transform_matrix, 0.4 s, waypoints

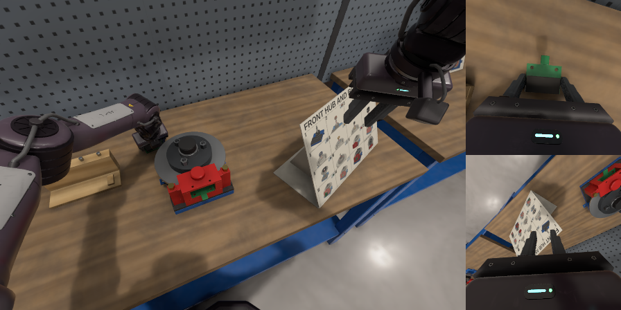R 441 -234 387, 29 0 -96, 17 98 5, 28. L 715 316 15, 39 27 -88, 56 -83 0, 73. Base. Head 0 50. Camera 133 -1 653, 63 0 -77, 0 -100 0
right matrix: -0.941 0.175 0.291 0.441 0.182 0.983 -0.001 -0.234 -0.286 0.052 -0.957 0.387; gripper: 0.028
left matrix: 0.729 0.560 0.394 0.715 0.493 -0.829 0.266 0.316 0.475 0.001 -0.880 0.015; gripper: 0.073
base: 0.000 0.000 0.000
head: -0.001 0.879

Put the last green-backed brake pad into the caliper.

right matrix: -0.954 -0.185 0.235 0.439 -0.127 0.962 0.241 -0.193 -0.271 0.200 -0.942 0.375; gripper: 0.034
left matrix: 0.803 0.454 0.386 0.700 0.426 -0.890 0.161 0.304 0.416 0.035 -0.909 0.092; gripper: 0.064
